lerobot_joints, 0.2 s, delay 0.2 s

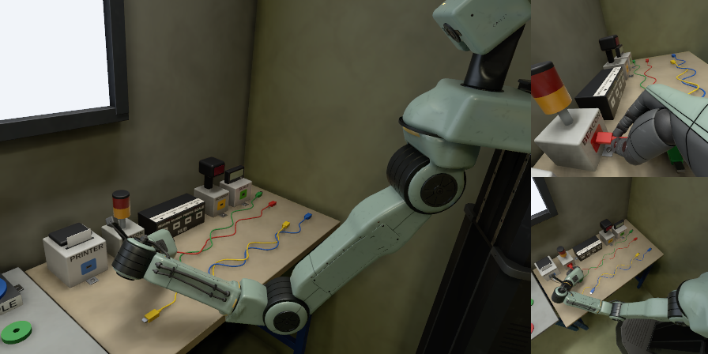R joints -14 30 85 -61 -104 129, 715 -61 45, 63 -39 -67, -51 -86 2, 0, tips 17 48 147, 22 68 150, 8 52 79, -14 50 71. Torso joints 511. Base. Camera 283 722 666, 14 -91 -40, -98 -19 10
{"j1.pos": -14.5, "j2.pos": 29.8, "j3.pos": 85.1, "j4.pos": -61.1, "j5.pos": -103.6, "j6.pos": 129.2, "grip.pos": 0, "thumb_x.pos": 17.4, "thumb_y.pos": 48.2, "thumb_z.pos": 147.2, "index_x.pos": 21.7, "index_y.pos": 67.6, "index_z.pos": 150.4, "middle_x.pos": 8.3, "middle_y.pos": 51.9, "middle_z.pos": 78.8, "ring_x.pos": -13.6, "ring_y.pos": 49.9, "ring_z.pos": 70.6, "t1.pos": 511.2, "forward.pos": 0.0, "left.pos": 0.0, "turn_left.pos": 0.0}

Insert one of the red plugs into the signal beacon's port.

{"j1.pos": -14.3, "j2.pos": 29.0, "j3.pos": 87.1, "j4.pos": -61.1, "j5.pos": -103.3, "j6.pos": 128.0, "grip.pos": 9, "thumb_x.pos": 18.9, "thumb_y.pos": 32.7, "thumb_z.pos": 148.6, "index_x.pos": 20.2, "index_y.pos": 78.8, "index_z.pos": 149.8, "middle_x.pos": 8.3, "middle_y.pos": 51.8, "middle_z.pos": 84.6, "ring_x.pos": -13.6, "ring_y.pos": 48.9, "ring_z.pos": 77.3, "t1.pos": 511.3, "forward.pos": 0.3, "left.pos": 0.0, "turn_left.pos": 0.0}
